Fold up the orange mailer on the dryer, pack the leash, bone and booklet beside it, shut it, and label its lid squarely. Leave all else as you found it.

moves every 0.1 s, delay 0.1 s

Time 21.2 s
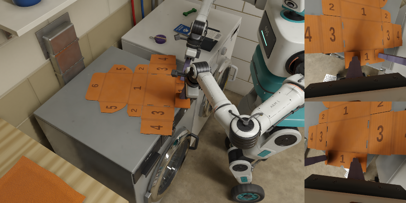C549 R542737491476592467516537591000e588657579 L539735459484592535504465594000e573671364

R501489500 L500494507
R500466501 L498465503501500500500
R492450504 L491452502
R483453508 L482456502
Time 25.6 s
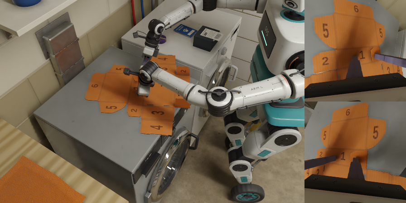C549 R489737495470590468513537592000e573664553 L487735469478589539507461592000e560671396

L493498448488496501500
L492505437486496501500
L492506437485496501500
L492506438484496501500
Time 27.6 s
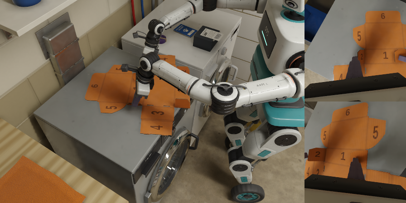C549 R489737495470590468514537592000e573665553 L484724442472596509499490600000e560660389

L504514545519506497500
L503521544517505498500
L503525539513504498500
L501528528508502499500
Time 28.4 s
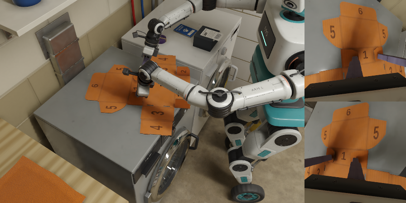C549 R489732495471590469514536592000e573661554 L486731465478591536506464593000e560669394

R501451501 L501454500
R500471501 L501473499
R499492501 L499492499
R499500500
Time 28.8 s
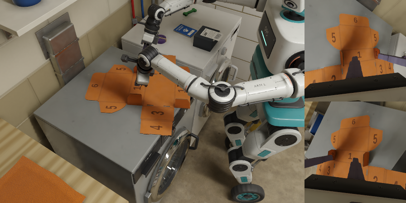C549 R489718495471590469514536592000e574655555 L486718465478590536506464593000e560663393

R500500500
hold
hold
hold
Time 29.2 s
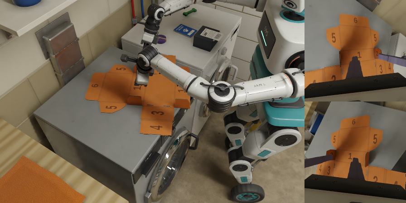C549 R489718495471590469514536592000e574655555 L486718465478590536506464593000e560663394

hold
R494497507497517496500 L519503511503495498500
R489494513494533492500 L537506523505491496500
R487493515493538492500e497491493 L543507526506490496500
R486496515492538492500e497491491 L543507526506489495500
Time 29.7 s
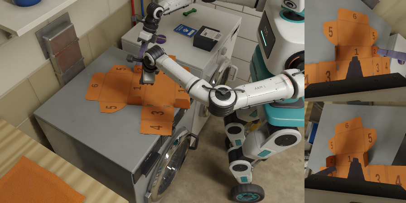C549 R486716499468591474545539580000e573652553 L496719472477589539496459591000e561665388

R485498513492538493500 L543508526506489495500
R484501512492539494500 L542509526506490495500
R482504510492539495500 L537515523506491495500
R482509510492538495500 L530522520505492496500
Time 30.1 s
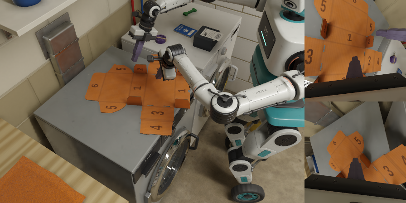C549 R479716505465592482585539535000e571651546 L515723483477587543479452585000e562669385

R485518508493532496500 L518530512503495498500
R489525506495525498500 L507535504
R493531503497514499500 L501532500
R499532500 L500525499
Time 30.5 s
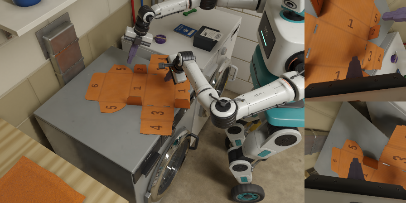C549 R474723508464593489593536494000e569655539 L522735487476586545472450582000e564675386

R509518499500500500500 L500514500
R516503499500500498500 L500513499
R517492500500500497500
R516487499500499495500
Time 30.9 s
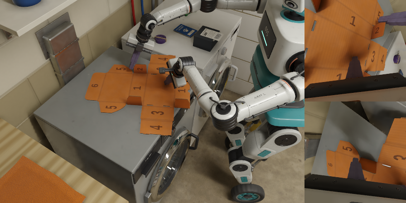C549 R478729507464593490593535490000e570656544 L522739487475585546473448581000e564677386

R518487499501500494500
R519487498503501494500
R521489498504501494500
R523491498504501495500
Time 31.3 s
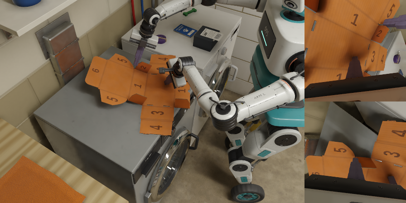C549 R485723507470595493595529489000e571651547 L522739487475585546473448581000e564677386

R524494499504501496500
R524497499504500497500
R524500498503500498500
R524502498
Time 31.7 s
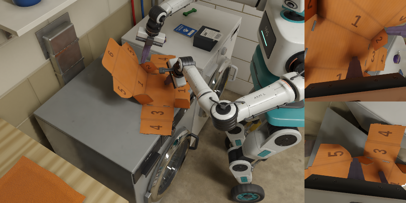C549 R495720506473596499596527490000e573646552 L522739487475585546473448581000e564678386

R523506499
R521509499
R516512499
R511513499
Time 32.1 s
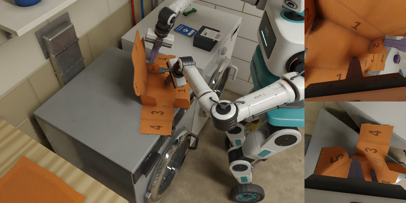C549 R505722505473596499596527490000e576645558 L522739487475585546473448581000e564678386

R506510500
R506510500
hold
hold
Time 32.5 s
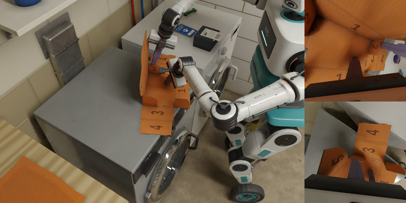C549 R506722505471596499595529489000e576645559 L522739487475585546473448581000e564678386

L503491499494504499500
L509472500489508501500
L524470502488511502500
L541483502488511502500e493476512
